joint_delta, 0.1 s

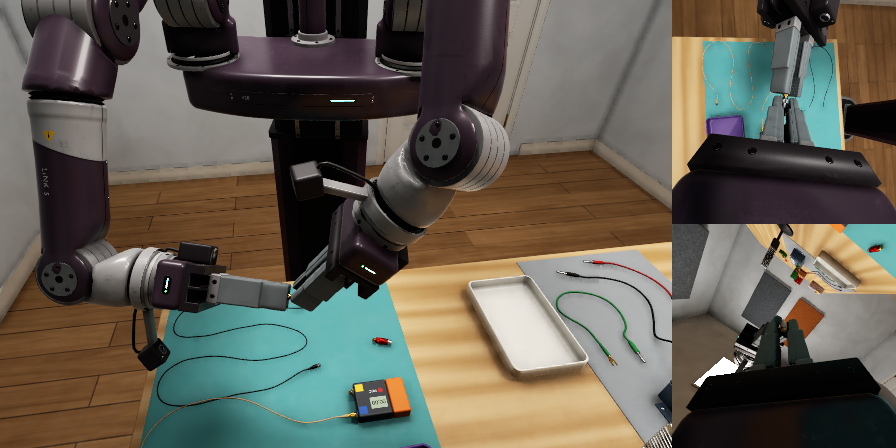R joints 2 62 36 54 -94 -85 -17, 515 15 203, 1 99 -11, -71 -7 -70, 15. L joints -1 44 16 83 51 49 52, 515 50 213, -1 -58 -81, -100 1 1, 9. Torso joints 812. Camera 820 98 552, -78 -4 -62, -6 100 0

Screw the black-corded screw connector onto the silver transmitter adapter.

R500484548452498499228500 L500502498502501499499491
